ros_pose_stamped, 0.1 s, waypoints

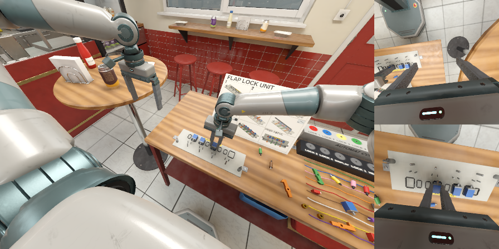R 497 83 31, 0 0 -100, 0 100 0, 23. L 429 408 230, 0 0 -100, 0 100 0, 128. Base. Camera 124 40 574, 59 32 -75, 48 -88 0
right_pose: {position: {x: 0.4969, y: 0.0826, z: 0.0305}, orientation: {x: 0.001, y: 1.000, z: -0.001, w: 0.000}}
right_gripper: {position: 0.0228}
left_pose: {position: {x: 0.4290, y: 0.4082, z: 0.2295}, orientation: {x: 0.000, y: -1.000, z: 0.001, w: 0.001}}
left_gripper: {position: 0.1280}
base: {forward: 0.0000, left: 0.0000, turn_left: 0.000}

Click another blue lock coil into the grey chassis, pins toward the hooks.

right_pose: {position: {x: 0.4971, y: 0.0831, z: 0.0201}, orientation: {x: 0.005, y: 1.000, z: 0.000, w: -0.001}}
right_gripper: {position: 0.0000}
left_pose: {position: {x: 0.4290, y: 0.4087, z: 0.2293}, orientation: {x: 0.001, y: -1.000, z: 0.000, w: 0.000}}
base: {forward: -0.0002, left: 0.0000, turn_left: 0.000}
